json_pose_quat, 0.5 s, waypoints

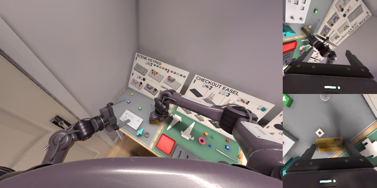R 435 -116 12, 0 0 -100, 30 -95 0, 98. L 392 86 242, 60 -73 -33, 64 18 75, 110. Base. Head 0 54. Camera 126 0 769, 58 0 -81, 0 -100 0
{"right": {"position": [0.435, -0.116, 0.012], "rotation": [0.000, -0.989, -0.151, -0.002], "gripper": 0.098}, "left": {"position": [0.392, 0.086, 0.242], "rotation": [0.579, 0.640, 0.505, 0.008], "gripper": 0.110}, "base": [0.000, 0.000, 0.000], "head": [0.002, 0.948]}

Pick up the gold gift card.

{"right": {"position": [0.435, -0.116, 0.010], "rotation": [0.000, -0.988, -0.155, -0.002], "gripper": 0.093}}
